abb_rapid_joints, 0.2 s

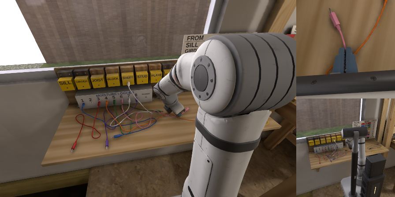R joints -1 7 125 -40 46 100, 480 -100 19, 16 -46 -87, -95 -32 0, 2. Torso joints 268. Base. Head -9 38. Camera 9 137 512, 78 -12 -61, -15 -99 0
MoveAbsJ [-0.6,6.7,124.9,-40.1,46.3,99.7], vmax, fine, tool0;
g_MoveTo 1.5;
Set_torso [267.7];
Set_base [0.0,0.0,0.0];
Set_head [-8.7,37.8];

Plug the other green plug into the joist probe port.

MoveAbsJ [-0.5,6.6,124.9,-40.0,46.6,100.0], vmax, fine, tool0;
g_MoveTo 0.0;
Set_base [-0.1,0.0,0.0];
